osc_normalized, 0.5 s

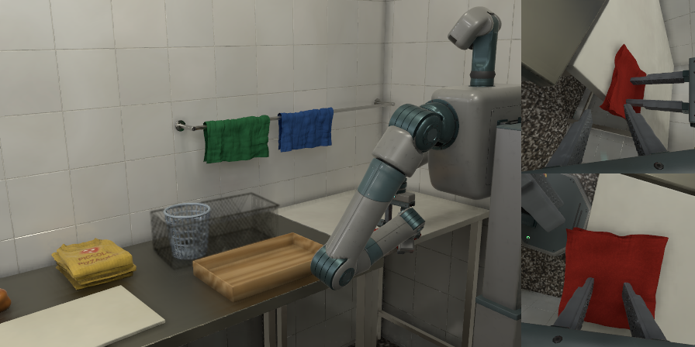R 454 -115 15, 0 0 -100, 98 19 0, 48. L 346 -27 31, 61 -53 -58, 44 -38 81, 54. Base. Camera -841 1286 710, 83 -51 -24, -53 -85 -2

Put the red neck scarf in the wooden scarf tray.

[0.000, 0.000, 0.000, 0.000, 0.000, 0.000, 0.24, 0.027, -0.014, -0.024, -0.037, -0.047, -0.001, 0.14, 0.000, 0.000, 0.000]
